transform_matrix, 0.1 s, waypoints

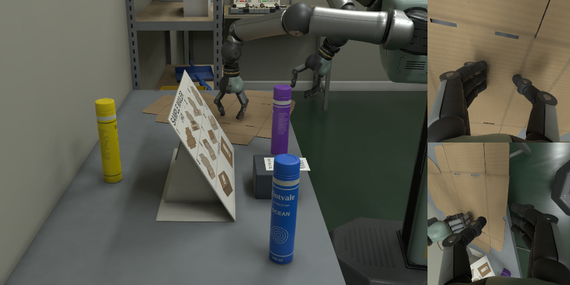R 401 -42 103, 50 -1 -86, -86 1 -50, 45, tips 0 -32 145, 23 30 147, 0 30 147, -23 30 147. L 653 47 20, -1 0 -100, 100 -3 -1, 46, tips 0 35 144, 23 -29 146, 0 -29 146, -23 -30 146. Base. Camera 378 1672 624, 19 -89 -40, -98 -20 -1
right matrix: -0.014 -0.864 0.503 0.401 -1.000 0.011 -0.010 -0.042 0.003 -0.503 -0.864 0.103; gripper: 0.045; thumb: 0.000 -0.032 0.145; index: 0.023 0.030 0.147; middle: 0.000 0.030 0.147; ring: -0.023 0.030 0.147
left matrix: 0.031 0.999 -0.015 0.653 1.000 -0.031 -0.002 0.047 -0.002 -0.015 -1.000 0.020; gripper: 0.046; thumb: 0.000 0.035 0.144; index: 0.023 -0.029 0.146; middle: 0.000 -0.029 0.146; ring: -0.023 -0.030 0.146
base: 0.000 0.000 0.000

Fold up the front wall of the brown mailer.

right matrix: -0.017 -0.869 0.495 0.403 -1.000 0.019 0.000 -0.041 -0.009 -0.495 -0.869 0.103
left matrix: 0.060 0.998 -0.028 0.631 0.998 -0.060 -0.002 0.051 -0.003 -0.028 -1.000 0.007; gripper: 0.044; thumb: 0.000 0.032 0.144; index: 0.023 -0.031 0.147; middle: 0.000 -0.031 0.147; ring: -0.023 -0.031 0.147
